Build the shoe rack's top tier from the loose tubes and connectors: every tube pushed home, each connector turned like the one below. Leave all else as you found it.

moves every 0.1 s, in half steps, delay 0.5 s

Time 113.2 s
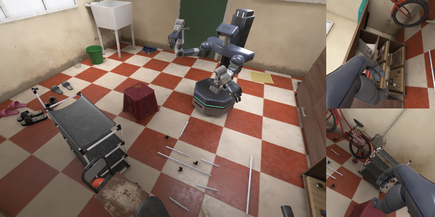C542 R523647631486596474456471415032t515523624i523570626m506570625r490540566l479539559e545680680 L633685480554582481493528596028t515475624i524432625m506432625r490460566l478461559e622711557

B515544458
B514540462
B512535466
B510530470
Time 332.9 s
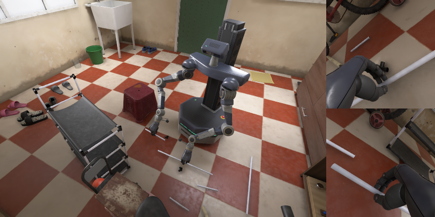C542 R483822509498600498444497417007t515533624i523556625m507556625r490542556l478541551e495726597 L552835443499600497543503590007t514467625i524445625m506445625r490458557l478459551e636753470

hold
hold
B500500501
B500500505
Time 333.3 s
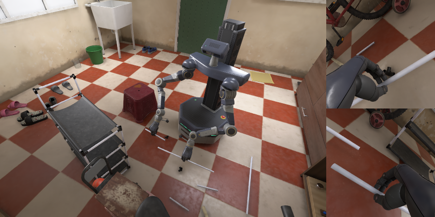C542 R483822509498600498444497417007t515533624i523556625m507556625r490542556l478541551e495726597 L552824443499600497543503590007t514467625i524445625m506445625r490458556l478459551e640750467

B500500511
B500500518
B500500523
B500500529
B500500534
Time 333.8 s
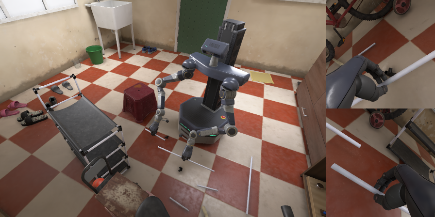C542 R483822509498600498444497417007t515533624i523556625m507556625r490542556l478541551e495726597 L552821443499600497543503590007t514467625i524445625m506445625r490458556l478459551e641750467

B500500540
B500500544
B500500549
B500500554
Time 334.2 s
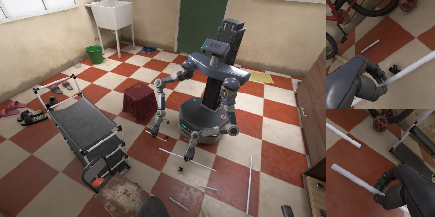C542 R485822504498600497447497415007t515533624i523556625m507556625r490542556l478541551e494726591 L556821441499600497539503592007t514467625i524445625m506445625r490458556l478459551e645750469

B500500559
B500500563
B500500567
B500500570
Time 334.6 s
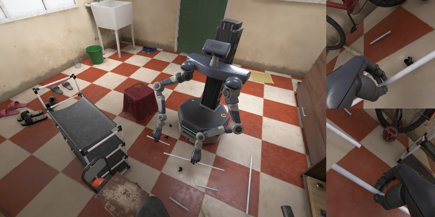C542 R493822489499600497458497409007t515533624i523556625m507556625r490542556l478541551e491726577 L572821435499600497527503596007t514467625i524445625m506445625r490458556l478459551e655750474

B500500573
Lt502489497r500499499 B500500576
B500500579
B500500581
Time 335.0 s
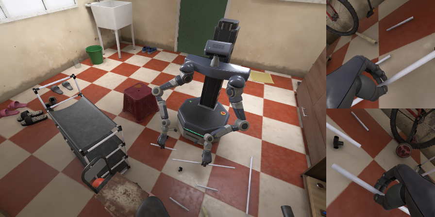C542 R507822470499600497475497403007t515533624i523556625m507556625r490542556l478541551e489726556 L594821431500600497510503599007t514467625i524445625m506445625r490458556l478459551e670750483

B500500583
B500500584
B500500584
B500500584
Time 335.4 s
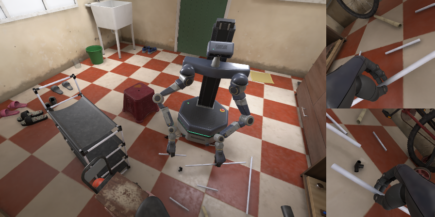C542 R526822452500600497494497400007t515533624i523556625m507556625r490542556l478541551e493726530 L619821430500600497490503599007t514467625i524445625m506445625r490458556l478459551e685750499

B500500585
B500500585
B500500584
B500500582
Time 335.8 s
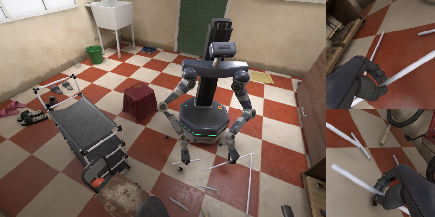C542 R559822433501600497522497403007t515533624i523556625m507556625r490542556l478541551e504726502 L655821439501600497463503593007t515467625i524445625m506445625r490457556l478459551e698750520

B500500581
B500500579
B500500576
B500500573
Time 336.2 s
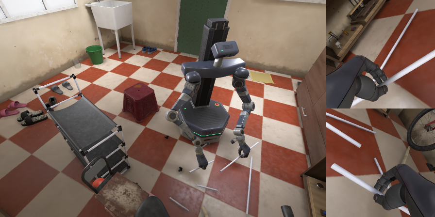C542 R589822425501600497544497410007t515533624i523556625m507556625r490542556l478541551e522726477 L681821452502600498443503582007t515467625i524445625m506445625r490457556l478459551e705750544

B500500570
B500500567
B500500564
B500500559
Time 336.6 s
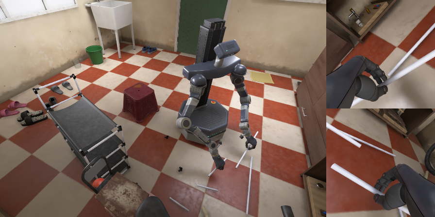C542 R627822425502600498567497426007t515533624i523556625m507556625r490542556l478541551e545726458 L708821477502600498422503563007t515467625i524445625m506445625r490457556l478459551e706750569

B500500554
B500500550
B500500546
B500500540
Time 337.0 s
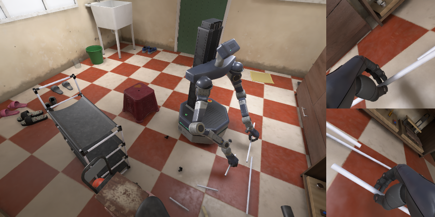C542 R652822431502600498580497440007t515533624i523556625m507556625r490542556l478541551e568726447 L722821497502600499412503547007t515467625i524445625m506445625r490457556l478459551e701750589

B500500534
B500500529
B500500524
B500500518
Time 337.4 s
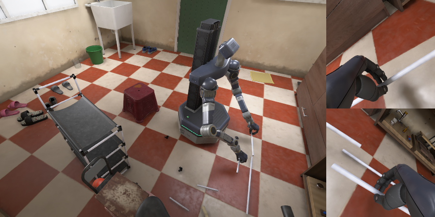C542 R676822442503600499590497457007t515533624i523556625m507556625r490542556l478541551e588726442 L732821520503600499404503529007t515467625i524445625m506445625r490457556l478459551e695750605

B500500511
B500500505
hold
hold
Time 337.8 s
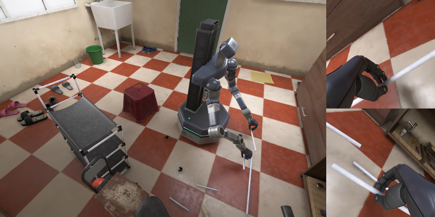C542 R687822450503600499594497466007t515533624i523556625m507556625r490542556l478541551e601726440 L735821533503600499402503519007t515467625i524445625m506445625r490457556l478459551e689750614

R472510466500502500500 L523520499
R446522430500504500500 L546542496
R434526413500506500500 L548550495
R436526416500506500500 L540546496
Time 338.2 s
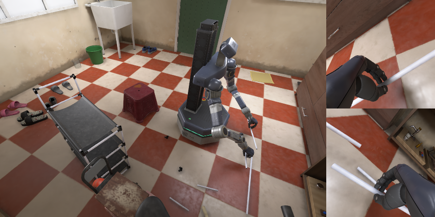C542 R693822454503600499595497470007t515533624i523556625m507556625r490542556l478541551e606726440 L736821539503600500401503515007t515467625i524445625m506445625r490457556l478459551e687750617

R440528421500504500500 L527544497
R446530430500504500500 L516540497e513498475
R456534443500504500500 L508536499
R469538459 L504530500
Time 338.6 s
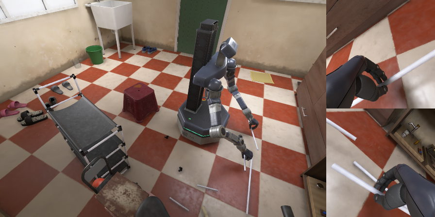C542 R687825446503600499595497469007t515533624i523556625m507556625r490542556l478541551e600726439 L741826538503600500401503515007t515467625i524445625m506445625r490457556l478459551e689750614

R483538475498502501500 L500526500
R493538488 L500520500
R498532494 L500514500
R499524498 L500510500
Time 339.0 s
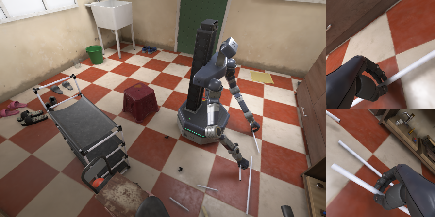C542 R674831429503600499594497465007t515533624i523556625m507556625r490542556l478541551e593725439 L747836538503600500401503515007t515467625i524445625m506445625r490457556l478459551e692750607

R500518500 L500508500
R500514500 L501508502
R500506500
hold
